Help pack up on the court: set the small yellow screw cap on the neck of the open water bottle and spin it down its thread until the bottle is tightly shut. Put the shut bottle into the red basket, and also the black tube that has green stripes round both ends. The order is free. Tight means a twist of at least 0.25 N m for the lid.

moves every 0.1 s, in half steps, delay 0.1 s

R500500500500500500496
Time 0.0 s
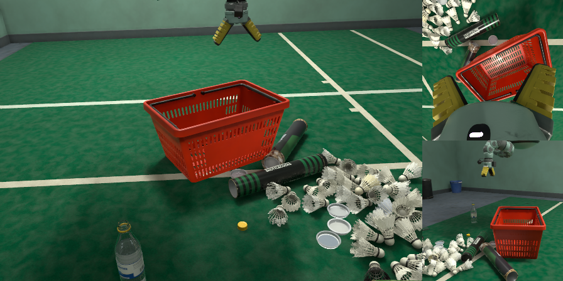C528 R518566536502600497402502482087e480515553

R505504503500494498500
R513510507503482495500e500520492
R520518511506468491500e500538484
R528526514505458489500e500542480
R531532515503450488500
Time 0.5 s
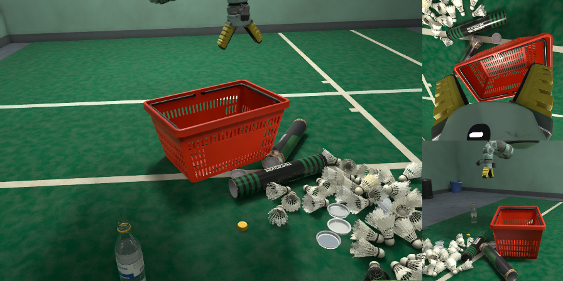C528 R522569537507600500407507465084e480519551

R535532516503444488500
R538534513499440487500
R537534508496438489500
R534536504494438488500
R536534496494438488500
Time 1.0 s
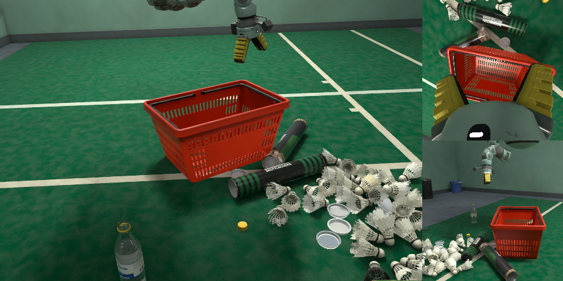C528 R531578541514599506439513422084e483528547

R528532492494444490500
R521524488494456490500
R517522487494462490500e504538466
R515522487496464491500e504550446
R516524483494464488500e504552429
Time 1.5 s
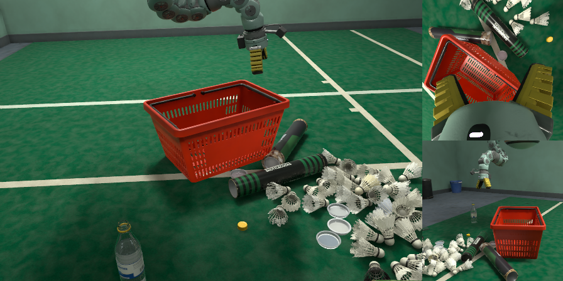C528 R537586539520598508480512403084e487537540

R517524481495462487500e503544421
R515524479495462487500e505536415
R515524477495462485500e504528411
R515524477496460483500e504518407
R513522476496462481500e502506408
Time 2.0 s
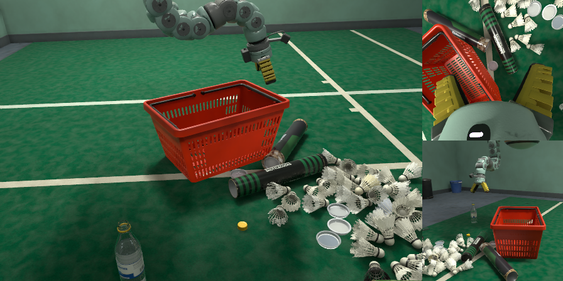C528 R542593533528595511516507402084e488548519

R511520478499466479500e499496412
R510516482500472480500e498490428
R507512487500480484500e497490448
R504506493500488490500e498494471
Re498498489
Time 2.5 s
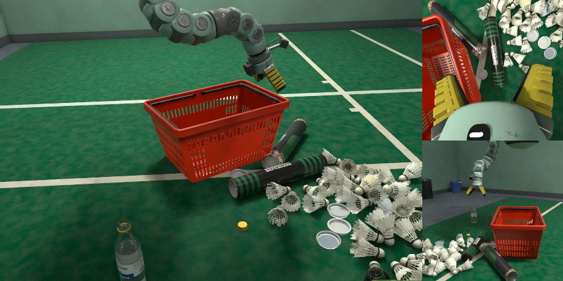C528 R544597528539591518542500409084e489547498

hold
hold
hold
R502502500
R502510500e500510500
R500520502e500520500
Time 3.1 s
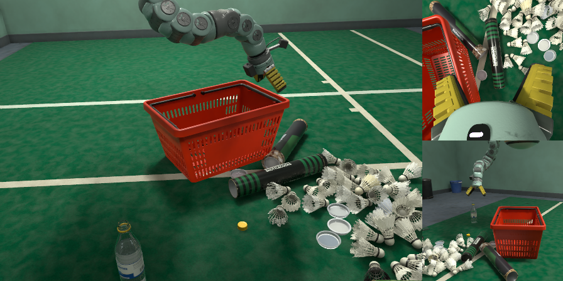C528 R544597528539590519543500410084e489547497

R498528502e498530500
R500536500e500536500
R500544498e500542500
R500550500e500544500
R500550500e500544500
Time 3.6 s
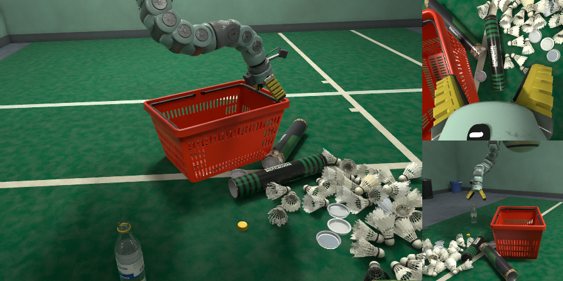C528 R544606528539590519543500410084e489555497

R500544500e500542500
R500540500e498542500
R500544500e498544500
R500546500e498544500
R500546500e498542500
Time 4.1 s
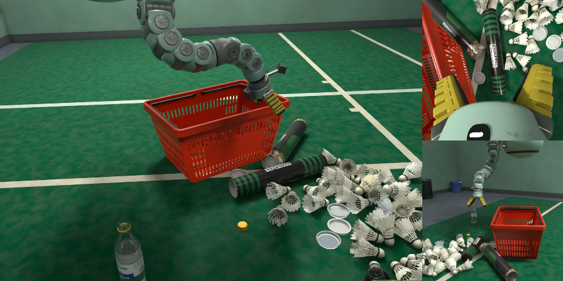C528 R544619528540590519543500410084e489567497

R500542500e498540500
R500538500e498540498
R498540500e498542498
R498544500e498544498
R500546500e500544500
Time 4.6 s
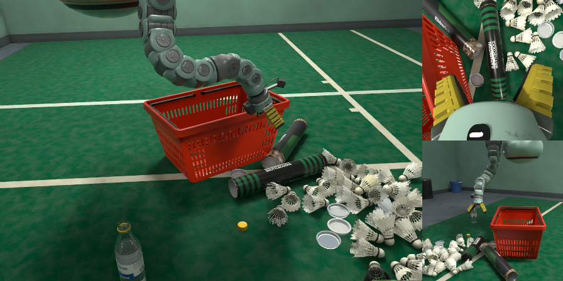C528 R544630528540590519543500410084e489579497

R500542500e500542500
R500540500e500540500
R500542498e500540500
R500538498e500540500
R500538500e500540500
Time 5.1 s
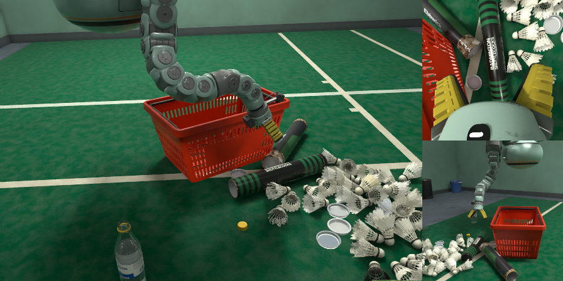C528 R544642528540590519543500410084e489590497

R500542500e500542500
R500542500e500542500
R500540500e500540500
R500538500e500540500
R500540500e500540500
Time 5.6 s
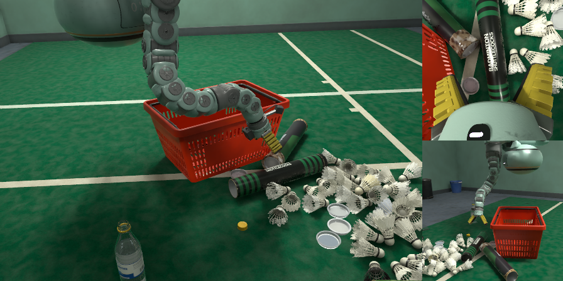C528 R544653528539590519543500410084e489601497

R500538500e500540500
R500530500e500538498
R500522500e500530498
R502512500
hold
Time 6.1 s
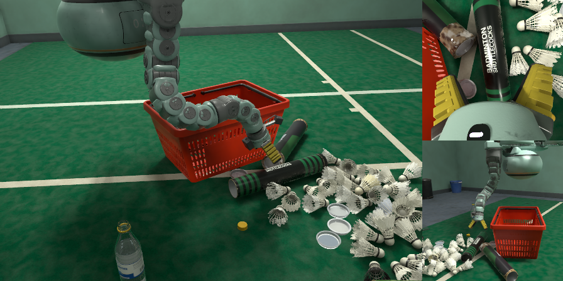C528 R544662528539590518543500410084e489611497

hold
hold
hold
hold
hold
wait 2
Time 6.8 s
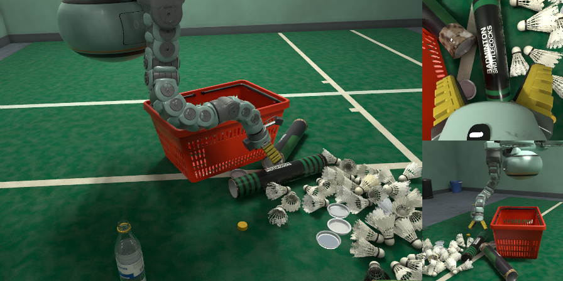C528 R544662528539590519543500410084e489611497

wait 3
R512516509499500496500e511504505
R527532516497500493500e526506510
R542548522496502491500e538510523
R549554527495502487500e536516539
R536562522496500489500e528518541
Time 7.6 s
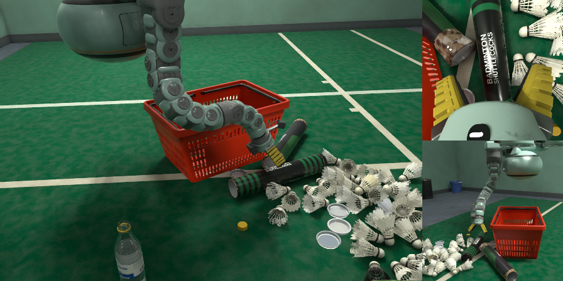C528 R550668530543588517542497409084e495613500

R519564515497500493500e520516537
R503558505498500498500e512514529
R496546501e507510522
R496536499e506508520
R497530497
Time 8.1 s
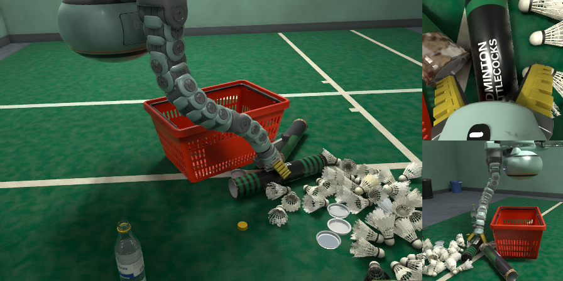C528 R556683534548586516542493410084e500617509

R498518500
hold
hold
R500504500500500498460
R500504500500500498460
R500502500500500498460
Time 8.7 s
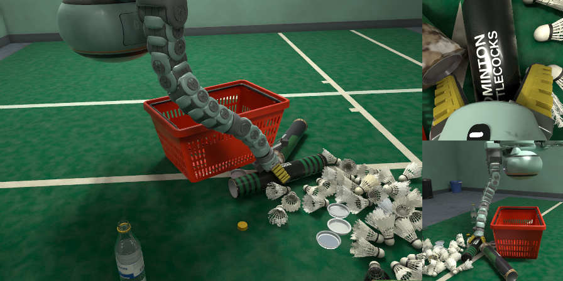C528 R556687533548587515542492410084e501617512

hold
hold
R500504500500500500460
R499504504502500500460
R496504507502500498460
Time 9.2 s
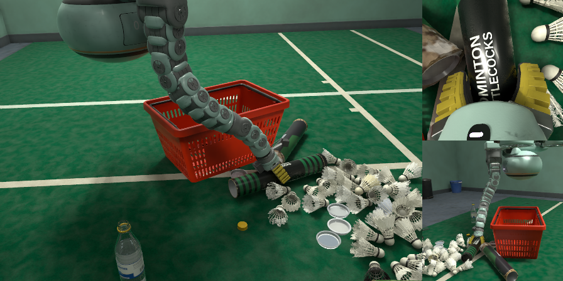C528 R556687532548587514542492410067e501617512

R496500507502500498490
R496486507502500498490
R500466502500500498490e500484471
R501442494500500498500e508466455
R505418495e513454452
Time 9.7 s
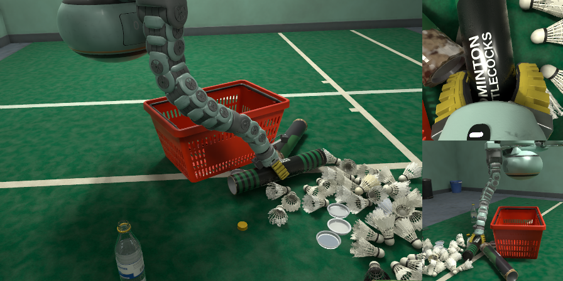C528 R555682534549586515542492410065e501616509

R503404495e514444454
R504398499
R502398502
R500398502e500460480
R500404498e497474487
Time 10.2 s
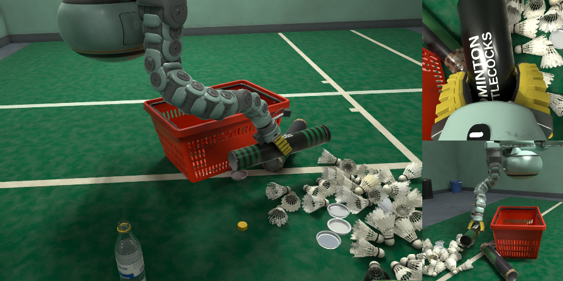C528 R555656534548586515542492410065e504601497

R505410497e502476492
R503432497498500500500e505478495
R505452497
R502476498
R500492498
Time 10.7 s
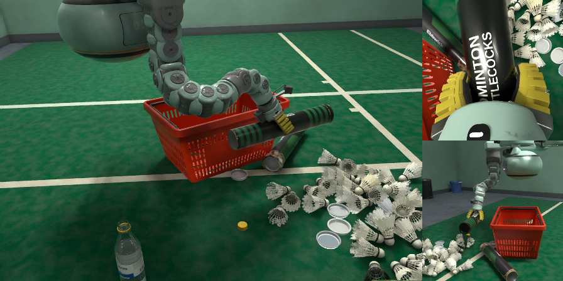C528 R556637533549586515542492410065e504595494

hold
hold
R500496502
R502482500e500484502
R502466500e500468502
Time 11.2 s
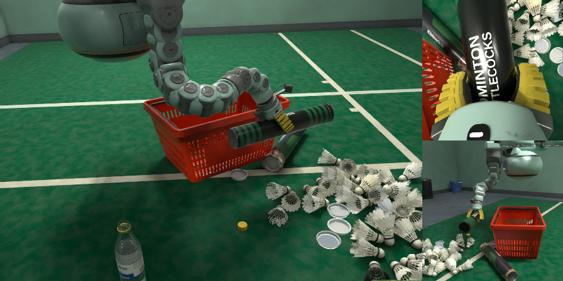C528 R555636533548586515542492410065e504594494

R502454500e500456500
R500446500e502452498
R500450498e502454498
R500458498e500458500
R500458500e500458500
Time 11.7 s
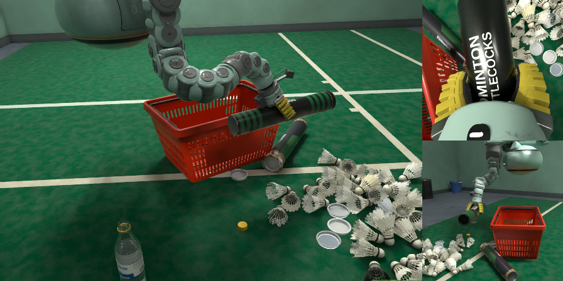C528 R556623533548586515542492410065e504583494

R500460502e500458500
R500472500e498466502
Re498482502
hold
hold
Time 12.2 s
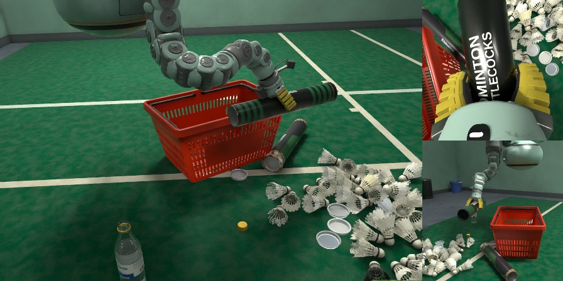C528 R556617533548586515542492410065e504574494

hold
hold
R495498523
R486498552502498500500
R476498579
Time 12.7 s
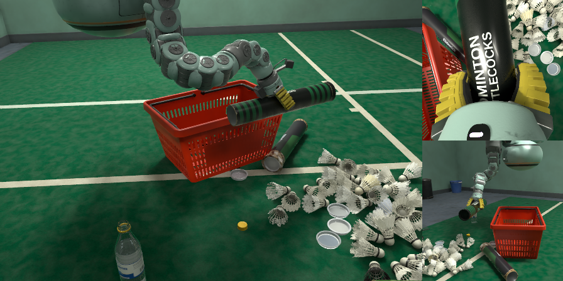C528 R555616536548586515542492410065e504574496

R467498593502498502500
R453498598503496503500
R446498596503496503500
R433500588503496503500
R423500579504494501500
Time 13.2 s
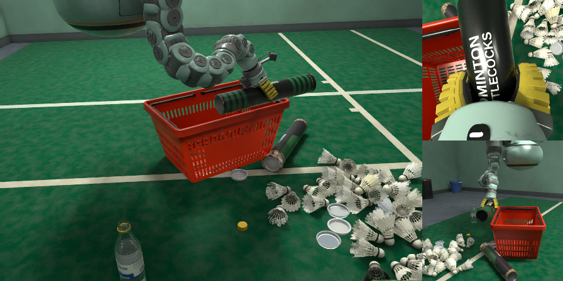C528 R543616561546587519545495411065e505577512

R414504565503496503500
R406506555503496503500
R396506542503496503500
R395508530503496503500
R400522519501496504500
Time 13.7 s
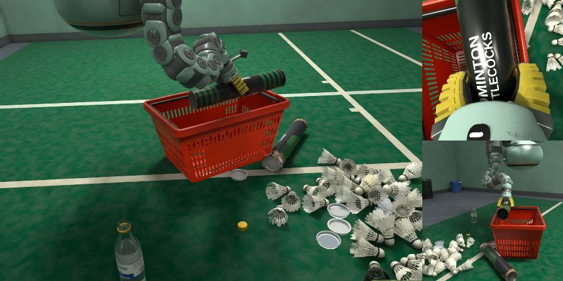C528 R518617576545586524549499413065e496581524

R412540509499496506500
R446570504498496508500e469532501
R479596503496498507500
R496608501496498509500
R500606500498500510500e483540502
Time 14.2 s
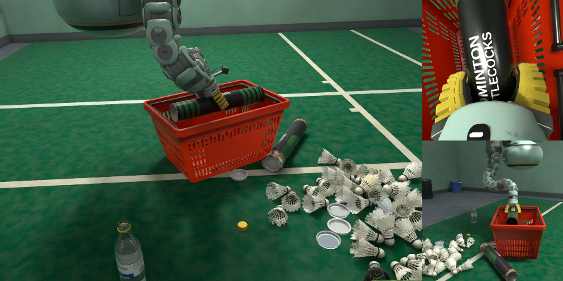C528 R502635578539589522551499414065e487588526

R502606498498500510500e468546507
R498606500496498509500e460544516
R496598499496498507500e462536522
R498584500499500506500e469526528
R500566500499500506500e479518528
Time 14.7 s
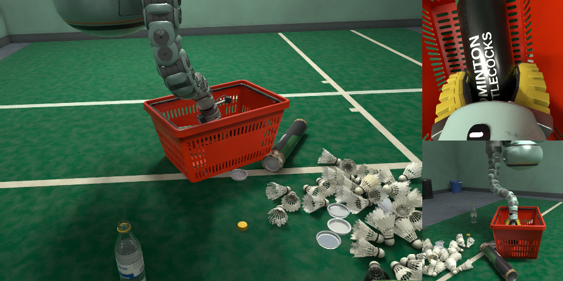C528 R502664578532593518550499414065e479599531

R502548500499498506500e490510526
R502526498
R502506500
hold
hold
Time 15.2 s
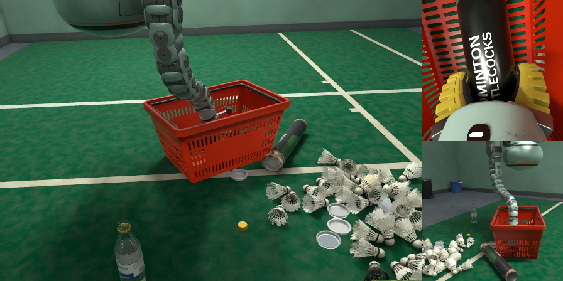C528 R502673578529594518551500414065e476601536

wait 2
R502500500
hold
R502500502
hold
R500500500
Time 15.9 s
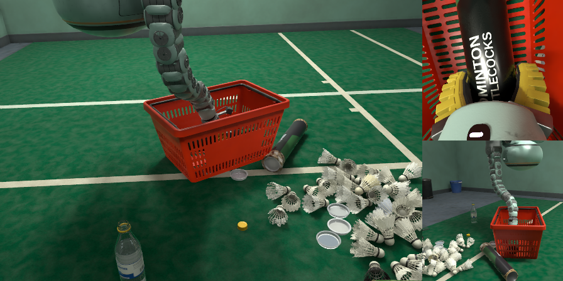C528 R503673578529594518551500414065e477601536

hold
R500502498
R500506500
R500508500
R500508502
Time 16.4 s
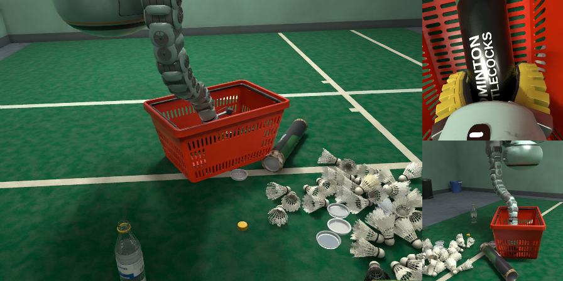C528 R503674578529594517551500414065e477601537

R500508502
R500510500
R500510498
R498510498
R498508500
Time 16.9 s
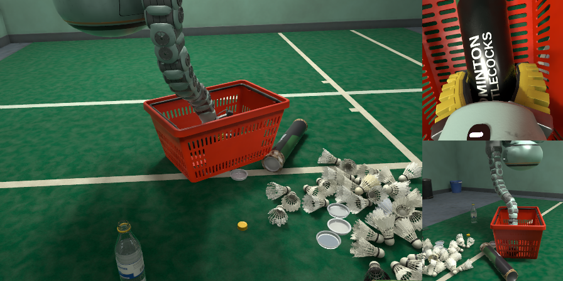C528 R503677578529594517551500414065e477601539

R496508501
R496510499
R497512497
R495512495
R497500497
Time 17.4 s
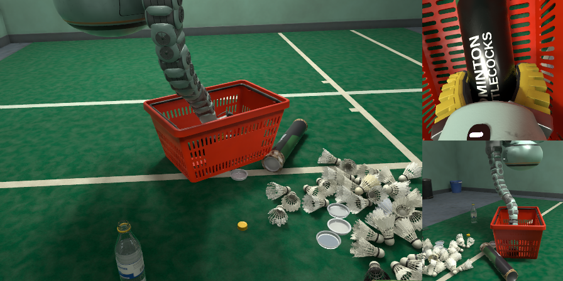C528 R503678578529594518551500414065e477601541

hold
hold
hold
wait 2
R497502495500500500514
hold
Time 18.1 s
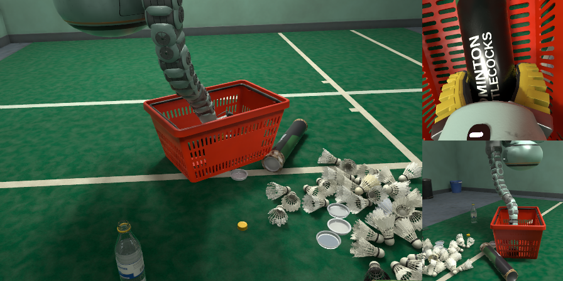C528 R503678579529594518551500414065e477601541

hold
hold
R498500498
hold
R500494500
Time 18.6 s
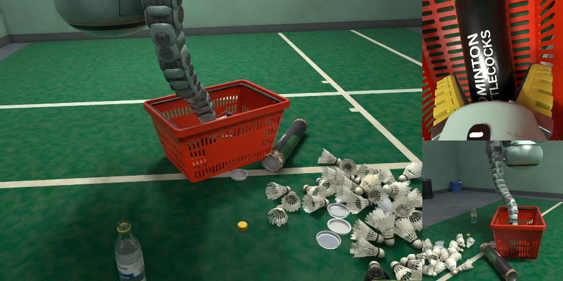C528 R503678578529594517551500414083e477601540

R500478500
R500460498
R502444500
R502436500
R503426503
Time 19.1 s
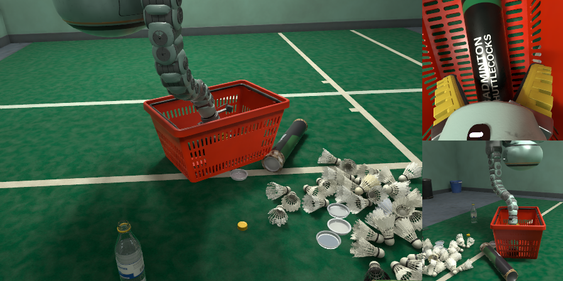C528 R503668577529594518551500414083e476601535

R503420503
R501418504500502500500
R502420502
R502432502
R502448502
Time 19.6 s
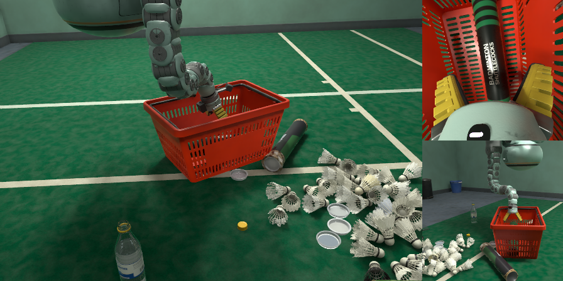C528 R503647578529594518551501414083e476596529

R502468502
hold
hold
hold
R502476500500500500465
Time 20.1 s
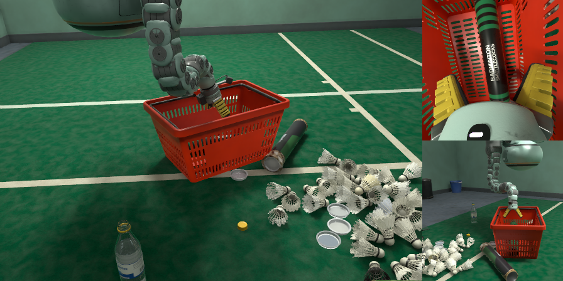C528 R503641578529594518551500414083e477594530

R502450500500500500462
R505428497500502500500
R512418492504506501500
R540434476513518505500
R569464456521530509500
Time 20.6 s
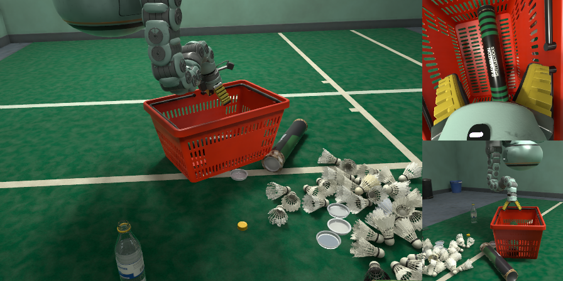C528 R504625577529593520548504412078e479589530

R583486439523540509500
R585496433521544505500e501506467
R583498430518546500500e497506475
R578500427516548500500
R570500424515550497500
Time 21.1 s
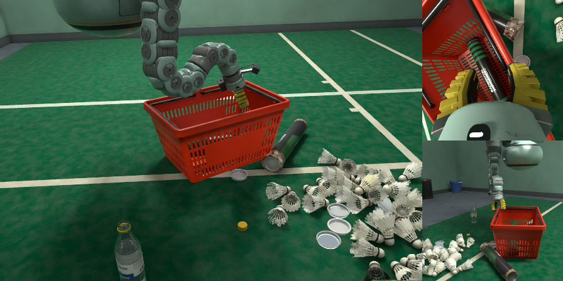C528 R526622560534591526511523403047e481589522

R565502418513550495500
R557512410512552494500
R549520409511554496500e490510488
R535532407511554498500e488512491
R523540407510552500500e486512491
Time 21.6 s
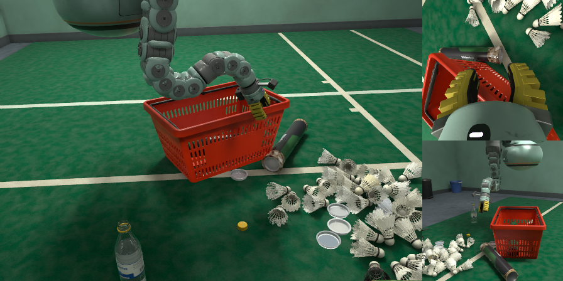C528 R542625538547587517467535413047e481591517

R511546404509552504500e486514489
R503548404509550504500e490514492
R490552406508550508500
R481550410508550510500
R473548412507548514500
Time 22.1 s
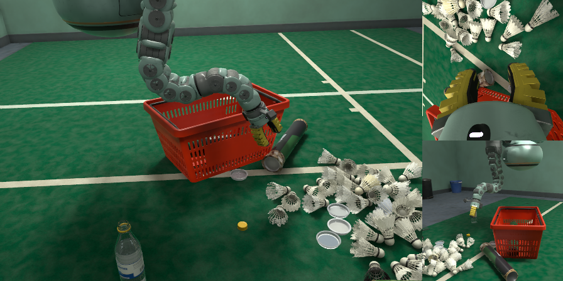C528 R543638512547588503429539441047e479595514

R466548413508548518500
R460544415510546521500
R457538419509544523500
R452532424509542525500
R450526429508542526500
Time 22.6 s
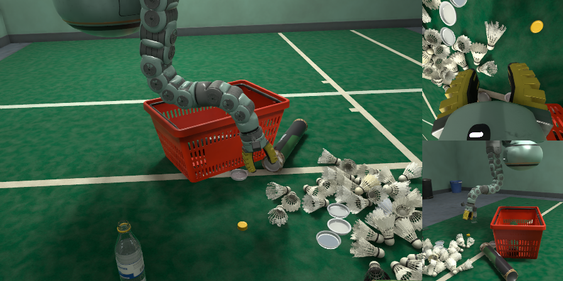C528 R533650490529596494406527480047e480597508

R451518436510538527500e525498471
R454518441512534527500
R462534450511528525500
R469552462507522522500
R482566480505514513500
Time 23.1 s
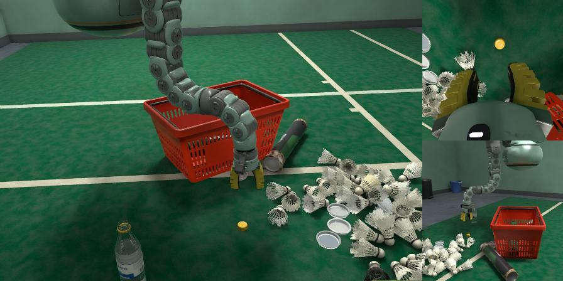C528 R521658474504600499401504513047e486597498

R493574494
R500562502
R501544504
R503522503
R502508502
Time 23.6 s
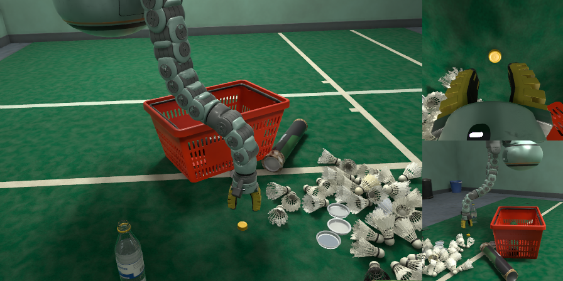C528 R520674473500600501402500517047e491600492

hold
hold
hold
R500510500e500510502
R500524500e500524502
R498536502e500536502
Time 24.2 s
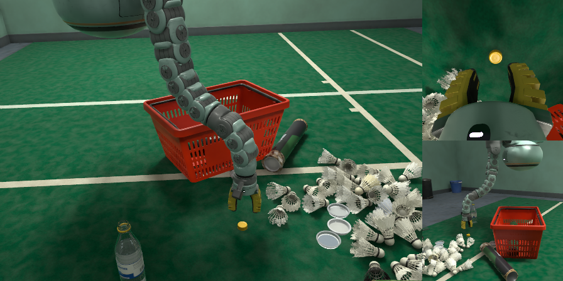C528 R520676473500600500401500517047e492601492

R498538502e498540502
R500530500e498532500
R500514500
hold
hold
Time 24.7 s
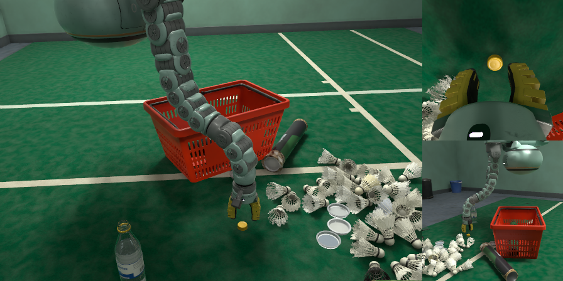C528 R519683473500600500401500517047e491609493

hold
R500500500
R498504500
R496518501
R493532503500500500497
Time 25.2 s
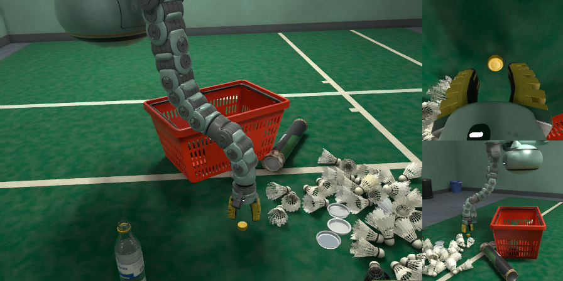C528 R519684473500600500401500517047e491609492

R493536503
R498530502
R500522500
R500516500
R500510500
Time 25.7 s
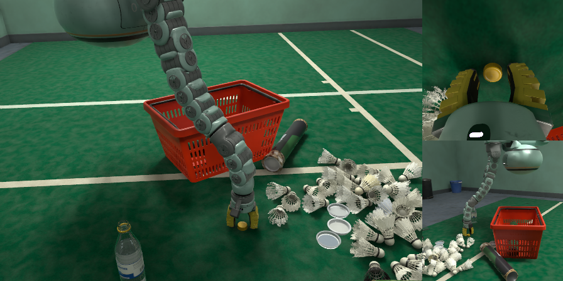C528 R518692473500600500401500517045e496609489

hold
R498500502500500502500
R500500502500500502460
R500500502500498500460
R500500500500500500460
